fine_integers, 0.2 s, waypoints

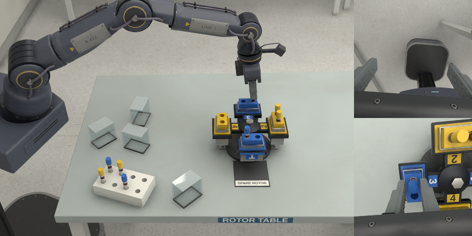R 396 -747 149, 4 -11 -99, -91 -42 1, 22. L 434 185 362, 0 0 -100, 0 -100 0, 110. Base. Camera -719 -1106 1015, 67 38 -64, 45 -89 -5
39553,-74714,14897,25854,-16529,1467,2154,43417,18532,36222,-31401,-2,36,11000,0,0,0

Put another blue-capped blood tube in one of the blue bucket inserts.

39347,-74554,17059,25837,-16520,1482,2554,43417,18551,36223,-31413,-1,18,11000,10,-13,-3
